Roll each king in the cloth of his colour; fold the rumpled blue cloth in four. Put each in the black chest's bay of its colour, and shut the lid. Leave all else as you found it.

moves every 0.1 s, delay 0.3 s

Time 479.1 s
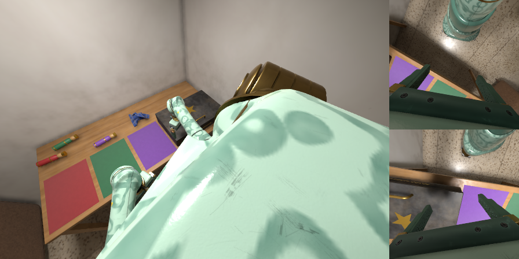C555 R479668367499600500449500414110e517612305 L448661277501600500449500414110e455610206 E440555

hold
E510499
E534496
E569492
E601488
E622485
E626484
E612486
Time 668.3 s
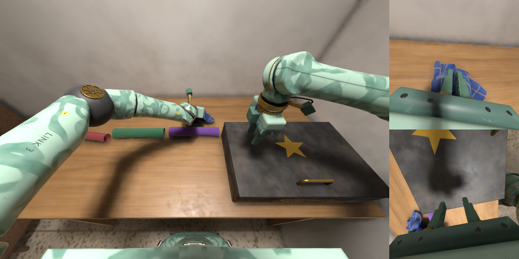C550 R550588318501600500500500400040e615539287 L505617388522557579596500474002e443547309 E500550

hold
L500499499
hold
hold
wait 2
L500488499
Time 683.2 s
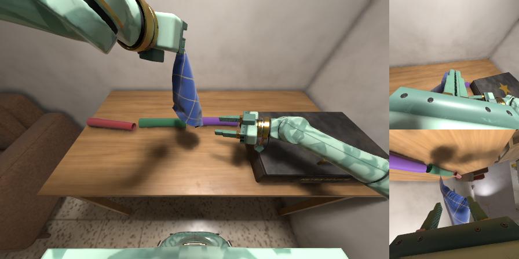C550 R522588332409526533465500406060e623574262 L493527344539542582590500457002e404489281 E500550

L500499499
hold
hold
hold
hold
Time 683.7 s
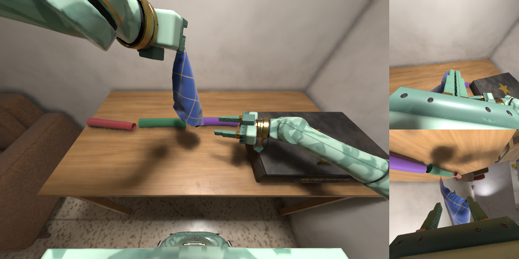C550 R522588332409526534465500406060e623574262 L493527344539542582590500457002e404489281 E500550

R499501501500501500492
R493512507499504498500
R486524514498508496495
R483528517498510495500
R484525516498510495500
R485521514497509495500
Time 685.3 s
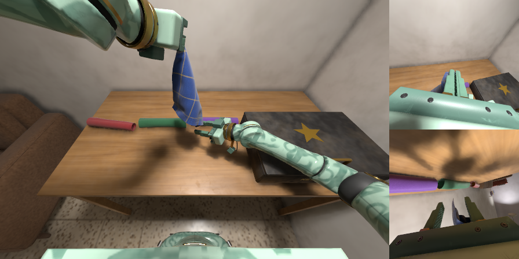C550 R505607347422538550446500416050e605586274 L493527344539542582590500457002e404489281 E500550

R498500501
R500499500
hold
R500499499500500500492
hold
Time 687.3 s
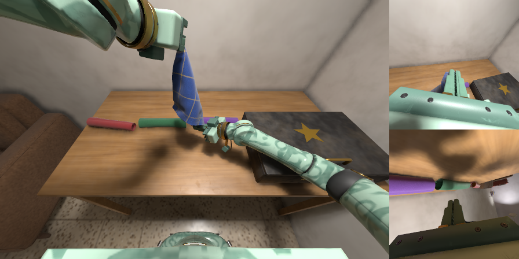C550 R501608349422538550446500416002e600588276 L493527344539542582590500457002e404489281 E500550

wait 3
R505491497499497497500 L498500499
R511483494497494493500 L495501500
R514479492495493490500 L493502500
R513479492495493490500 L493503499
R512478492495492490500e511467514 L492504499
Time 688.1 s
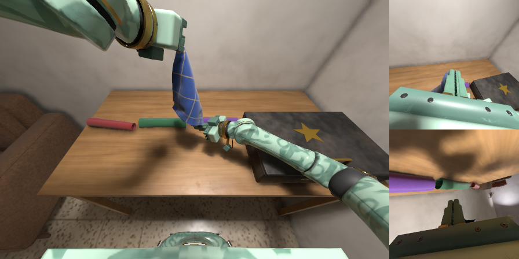C550 R503606349422541547448501414002e601586277 L493527344539542582590500457002e404489281 E500550

R511478492495492490500e509468514 L492505499
R510477492495493490500 L491506500
R509477492495493491500 L490507500
R509475492496492491500 L489508499500502500500
R509475492497492492500 L489510498501504500500
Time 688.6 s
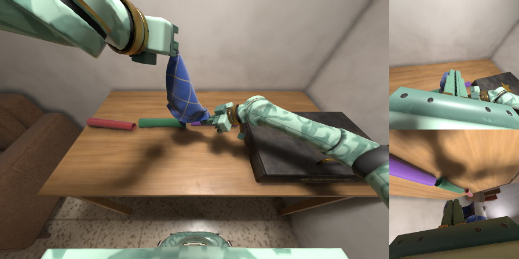C550 R509596345426558533460501408002e608570284 L489529344539542582590500457002e400491280 E500550

R509473492498492493500 L488512499501505499500
R508473493498493494500 L487515499501505499500
R508473493498493493500 L485517498501505499500
R507473493498493493500 L484520498501505500500
R506473493499492493500 L484521498501505500500
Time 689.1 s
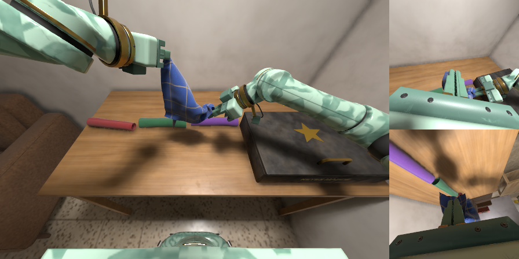C550 R514581340432571519473501404002e610555289 L482535344545540580587500451002e390500279 E500550

R506473494499492493500 L485522498501505499500
R505473495498493493500 L485522498501505499500
R504473496498493493500 L485523498501505499500
R502474496499494495500 L486523498501505499500
R501475497500496496500 L487523498501506500500
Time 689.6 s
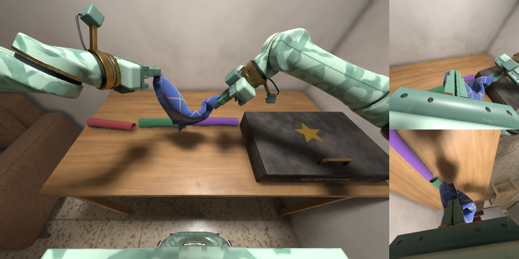C550 R518569337439579510485501401002e609545292 L475545344551538577583500444002e382510276 E500550

R500475498500497497500 L488523497501506500500
R499474498500497497500 L488524497500506499500
R499475498500497497500 L488526497500506499500
R499475498500497497500 L488527497501506499500
R498475498500497497500 L488528497501506499500
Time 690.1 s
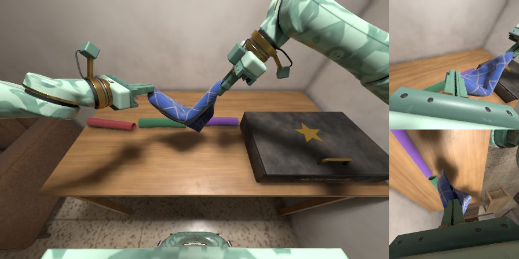C550 R518555336446584504494500400002e605534295 L468558343559536572577500436002e374522270 E500550

R498477498500497498500 L489526497501506500500
R498486498 L494517498
L498506499500501500500
hold
hold
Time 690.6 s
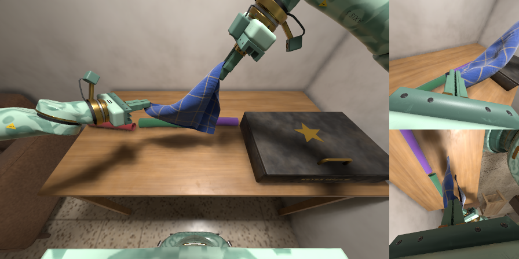C550 R518543335450586501499500400002e601525297 L462572342567534566570500429002e370532265 E500550

hold
hold
hold
hold
hold
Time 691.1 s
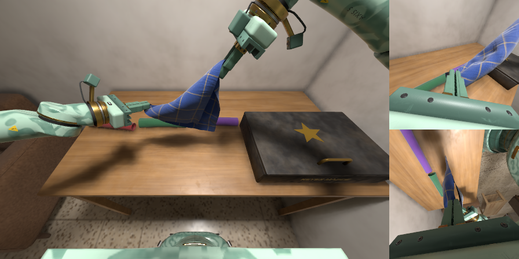C550 R518542335450586501499500400002e600524297 L461572342567534566570500429002e369533264 E500550

hold
hold
hold
hold
hold
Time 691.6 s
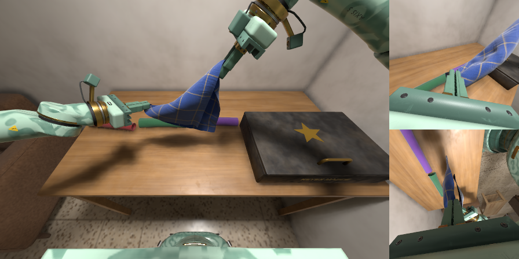C550 R518542335450586501499500400002e600524297 L461572342567534566570500429002e369533264 E500550

hold
hold
hold
hold
hold
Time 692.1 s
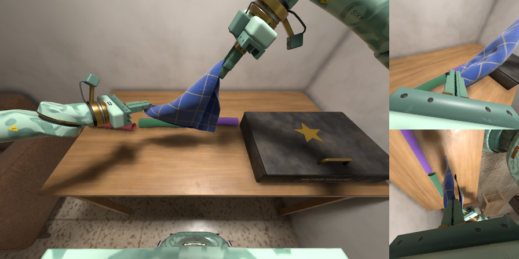C550 R518542335450586501499500400002e600524297 L461572342567534566570500429002e369533264 E500550

hold
hold
hold
hold
L501501499
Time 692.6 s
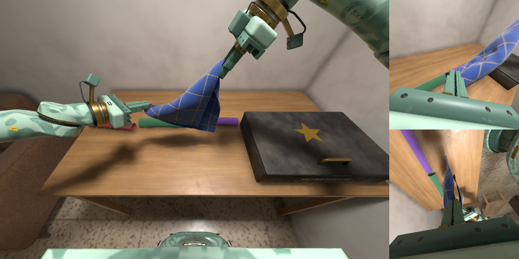C550 R518542335450586501499500400002e600524297 L461572342567534566570500429002e369533264 E500550

L508507499
L516514500
L520518500
L520518499500500499500
R499499499 L519519499
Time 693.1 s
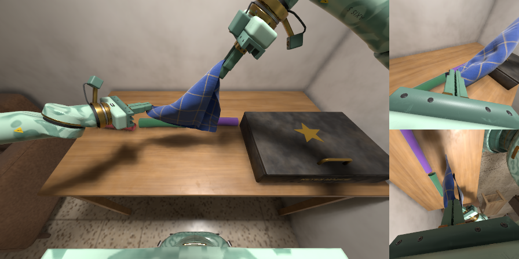C550 R518542335450586501499500400002e600524297 L464574342567534566570500429002e370534265 E500550

L519518499
L519518499
L518517499
L511511499
hold
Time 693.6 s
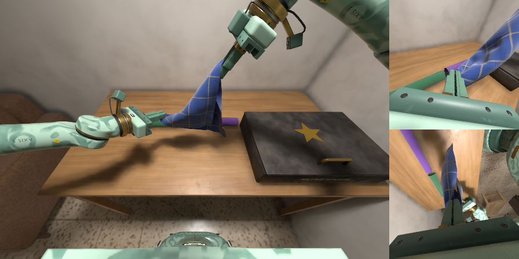C550 R517542335450586501499500400002e600524297 L474585342567534566570500429002e375544274 E500550

hold
L500499499
hold
hold
hold
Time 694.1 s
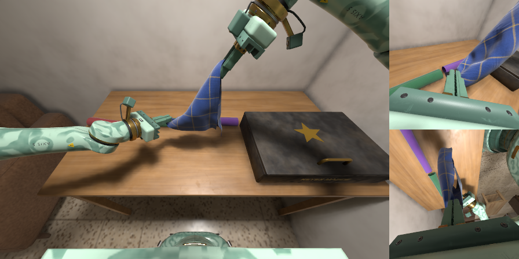C550 R517542335450586501499500400002e600524297 L478589341567534566570500429002e378548278 E500550

hold
L500499499501500500540
L500499499501500500540
L500500500500500500540
L500500500
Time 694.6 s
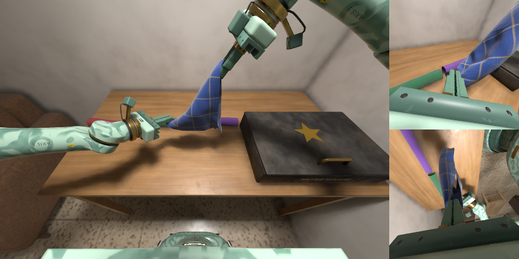C550 R517542335450586501499500400002e600524297 L478588341567534566570500429002e378548278 E500550

hold
hold
hold
hold
hold
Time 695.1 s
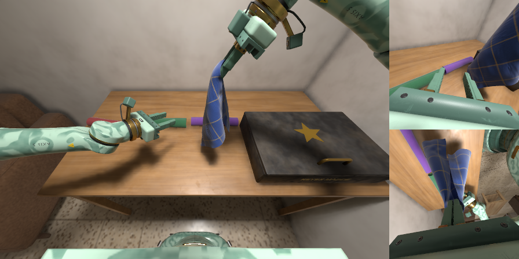C550 R517542335450586501499500400002e600524297 L478588341567534566570500429044e378548278 E500550

hold
hold
hold
hold
hold
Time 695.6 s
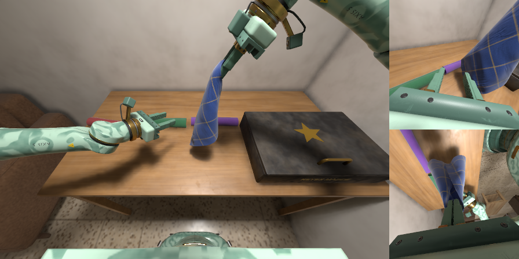C550 R517542335450586501499500400002e600524297 L478588341567534566570500429044e378548278 E500550

hold
hold
hold
hold
hold
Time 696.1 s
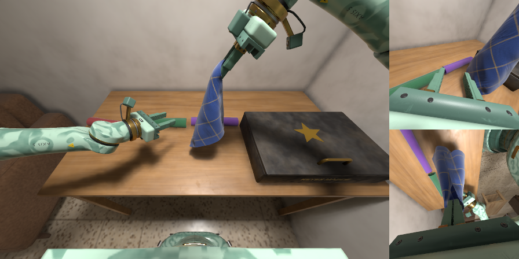C550 R517542335450586501499500400002e600524297 L478588341567534566570500429044e378548278 E500550

hold
hold
hold
hold
hold
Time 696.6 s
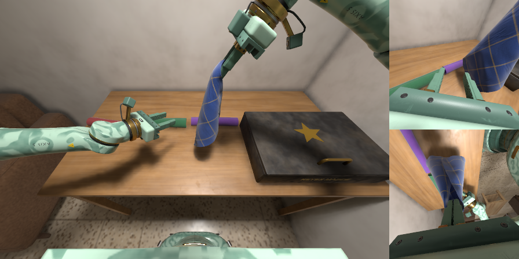C550 R517542335450586501499500400002e600524297 L478588341567534566570500429044e378548278 E500550

hold
hold
hold
hold
hold
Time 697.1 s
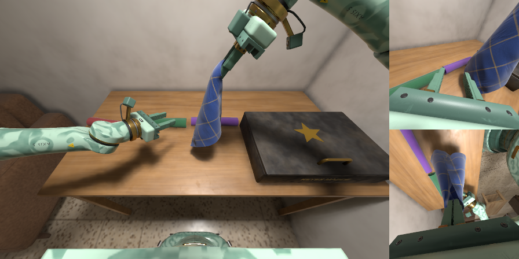C550 R517542335450586501499500400002e600524297 L478588341567534566570500429044e378548278 E500550

hold
hold
hold
hold
hold
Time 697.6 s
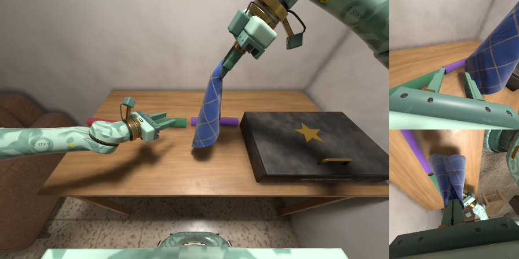C550 R517542335450586501499500400002e600524297 L478588341567534566570500429044e378548278 E500550

hold
hold
hold
hold
hold
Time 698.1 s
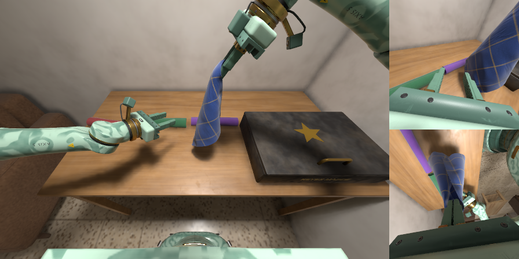C550 R517542335450586501499500400002e600524297 L478588341567534566570500429044e378548278 E500550

hold
hold
hold
hold
hold
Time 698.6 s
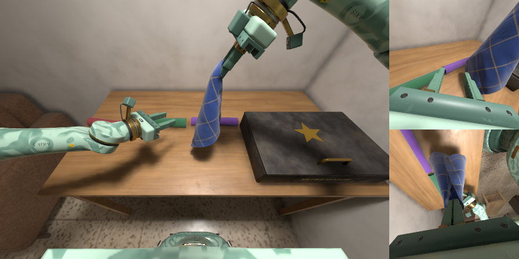C550 R517542335450586501499500400002e600524297 L478588341567534566570500429044e378548278 E500550

hold
hold
hold
hold
hold
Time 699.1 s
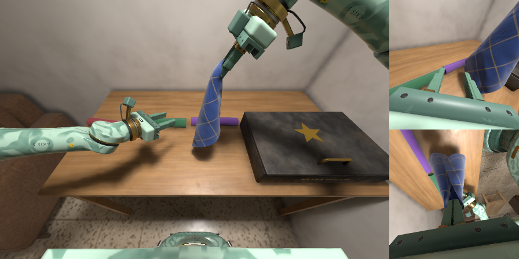C550 R517542335450586501499500400002e600524297 L478588341567534566570500429044e378548278 E500550

hold
hold
hold
hold
hold
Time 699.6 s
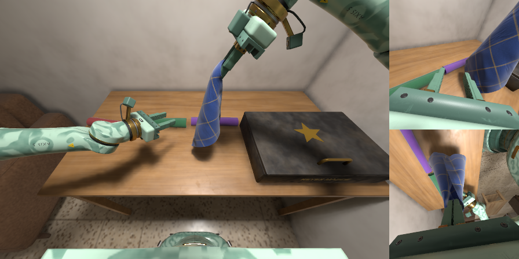C550 R517542335450586501499500400002e600524297 L478588341567534566570500429044e378548278 E500550

R499500501497507500500 L497499498
R498500502495513500500 L494499496
R498499502495516500500 L493498495
R498499502495517500500 L493498495
R498499502494517501500 L494498495
R498499502494516501500 L494499495
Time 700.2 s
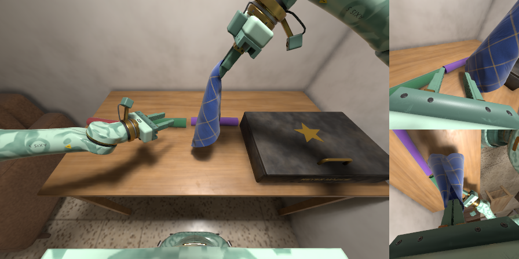C550 R517543336450586503487496401002e600523297 L476588340567534566570500429044e377548277 E500550

R499499502494516500500 L494499496
R499499502495517500500 L494499496
R498500503495517501500 L494498496
R498499503495517501500 L495498496
R498500502494516501500 L495499496
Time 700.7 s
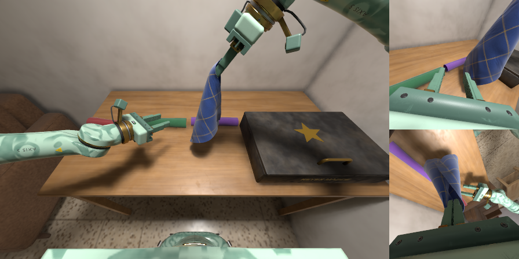C550 R516542337451587509458485411002e600520296 L473588338567534566570500429044e374547273 E500550

R498499502494516500500 L496499496
R499499502494517500500 L496499496
R499499503495517501500 L497499497
R498500503495517501500 L497500497
R498500502495516500500 L498500497
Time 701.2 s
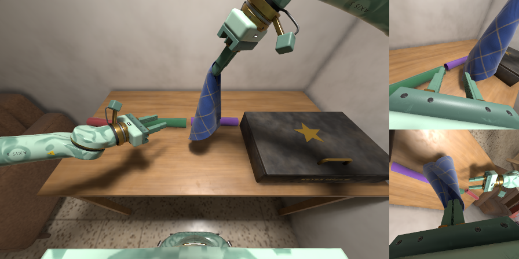C550 R515542339454588514433476430002e600516295 L470587336567534566570500429044e372547270 E500550

R499499502494517500500 L498499497
R499499502494517501500 L498499497
R499499503495516501500e496488497 L499499497
R499500503495516500500 L499500497
R498499502494517500500 L498500497
